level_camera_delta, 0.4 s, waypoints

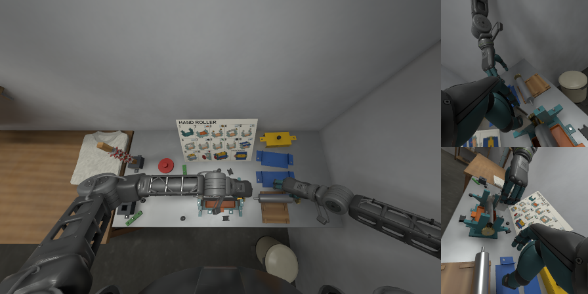R 293 718 60, 0 100 0, -84 0 54, 63, tips 15 8 124, 24 85 125, 6 86 125, -10 40 66. L 88 692 47, 0 100 0, -100 0 -1, 19, tips 15 -28 125, 22 -63 126, 4 -60 125, -13 -63 121. Base. Head 0 69. Camera 1723, 0 93 36, 100 0 0

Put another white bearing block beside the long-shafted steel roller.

R499500500500500500501t500500500i500499500m500499500r500500500 L517528484500500500486t501485496i499511497m500502499r500502499 B500500500
